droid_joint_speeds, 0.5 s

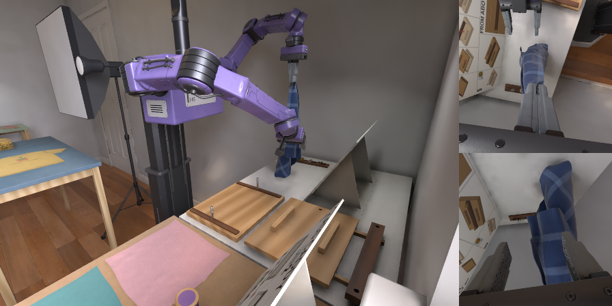R joints 95 14 60 86 -18 -26 -65, 482 140 970, -4 78 -62, -100 -6 0, 70. L joints 162 39 35 108 -12 -98 154, 438 217 1227, 0 0 -100, -100 9 0, 2. Torso joints 832. Base. Camera 721 -742 1239, -50 80 -32, 85 52 -3

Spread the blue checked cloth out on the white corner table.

[0.00, 0.00, 0.00, 0.00, 0.00, 0.00, 0.00, 0.26, 0.00, 0.00, 0.00, 0.00, 0.00, 0.00, 0.00, 1.00, 0.000, 0.000, 0.000, 0.000]
